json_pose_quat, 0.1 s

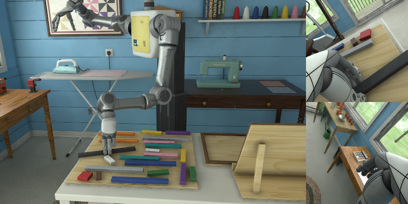R 496 -332 547, 0 0 -100, 100 0 0, 104, tips 9 -10 133, 25 112 135, 7 113 135, -11 113 131. L 561 416 25, 0 -1 -100, -36 -93 1, 18, tips 16 -33 135, 26 -67 135, 7 -67 136, -11 -45 65. Base. Camera 948 1423 604, -51 -80 -31, -84 54 -2
{"right": {"position": [0.496, -0.332, 0.547], "rotation": [0.001, 0.708, 0.707, -0.001], "gripper": 0.104, "thumb": [0.009, -0.010, 0.133], "index": [0.025, 0.112, 0.135], "middle": [0.007, 0.113, 0.135], "ring": [-0.011, 0.113, 0.131]}, "left": {"position": [0.561, 0.416, 0.025], "rotation": [0.005, 0.984, -0.181, 0.000], "gripper": 0.018, "thumb": [0.016, -0.033, 0.135], "index": [0.026, -0.067, 0.135], "middle": [0.007, -0.067, 0.136], "ring": [-0.011, -0.045, 0.065]}, "base": [0.000, 0.000, 0.000]}

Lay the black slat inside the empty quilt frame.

{"right": {"position": [0.496, -0.331, 0.547]}, "left": {"position": [0.559, 0.417, 0.042], "rotation": [0.000, 0.983, -0.181, -0.001], "gripper": 0.003, "thumb": [0.016, -0.038, 0.134], "index": [0.025, -0.065, 0.135], "middle": [0.007, -0.063, 0.135]}}
